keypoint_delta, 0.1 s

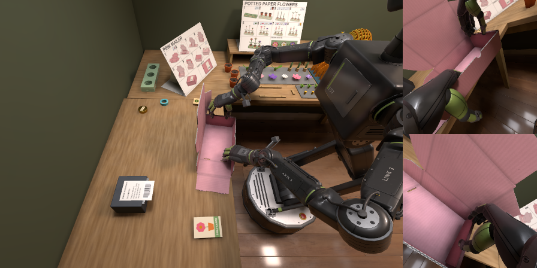R 107 667 666, -3 100 1, -100 -3 6, 54, tips 19 13 125, 21 84 125, 3 81 124, -12 84 122, -28 86 109. L 181 738 460, 1 98 18, 79 10 -60, 73, tips 15 -2 124, 21 -91 125, 4 -89 125, -13 -91 122, -28 -92 108. Base. Camera 1533, 2 77 63, 100 -2 0

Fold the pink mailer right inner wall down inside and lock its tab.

R500501499508499498498501498t497498500i500500500m501503502r500500500 L503511498496496505518504486t500500500i500501500m499509501r500500500l500500500 B500500500
